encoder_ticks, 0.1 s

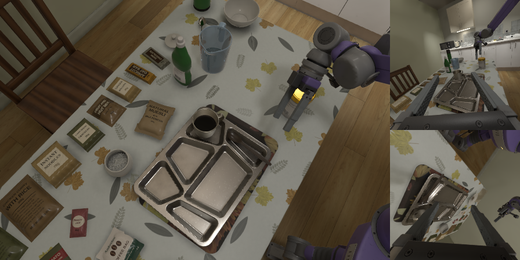R joints 45 21 127 44 109 -53, 348 -347 207, 16 70 -70, -29 71 64, 80. L joints 21 30 135 87 101 77, 471 123 285, 18 -98 -7, -98 -17 -11, 80. Torso joints 311. Camera 468 64 904, 13 -39 -91, -94 -34 1
2561,2283,3489,2549,3293,1445,80,2291,2387,3587,3039,3194,2924,80,311

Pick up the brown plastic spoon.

2515,2298,3473,2480,3282,1256,80,2292,2387,3587,3039,3195,2924,80,311
